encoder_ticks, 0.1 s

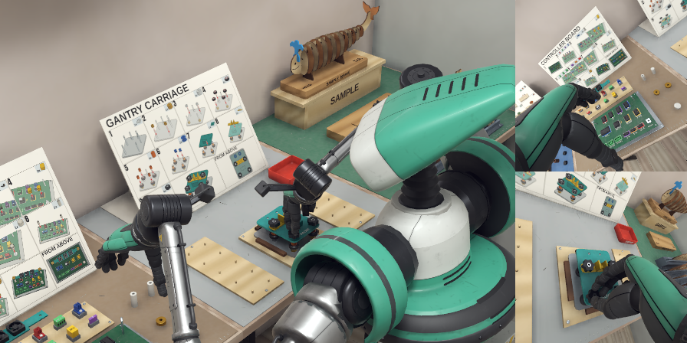R joints 113 36 -111 126 64 -96 127, 430 -110 923, -1 0 -100, 80 -61 0, 6, tips 15 37 125, 24 59 126, 6 57 126, -10 40 66, -22 39 60. L joints -12 73 61 131 85 -98 25, 363 380 1116, 0 0 -100, -100 0 0, 96, tips 15 12 123, 21 -106 124, 4 -106 125, -13 -107 122, -28 -104 102. Torso joints 236. Base. Camera -591 1088 2065, 58 -61 -53, -73 -68 -1
3336,2462,785,3485,2774,961,3496,6,15,37,125,24,59,126,6,57,126,-10,40,66,-22,39,60,1911,2875,2741,3534,3013,929,2336,96,15,12,123,21,-106,124,4,-106,125,-13,-107,122,-28,-104,102,236,0,0,2048

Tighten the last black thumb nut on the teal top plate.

3375,2576,736,3567,2669,1142,3235,5,15,37,125,24,57,125,7,57,126,-10,40,66,-21,39,60,1911,2874,2742,3535,3013,928,2337,96,15,12,123,21,-106,124,4,-106,125,-13,-107,122,-28,-104,102,236,0,0,2048
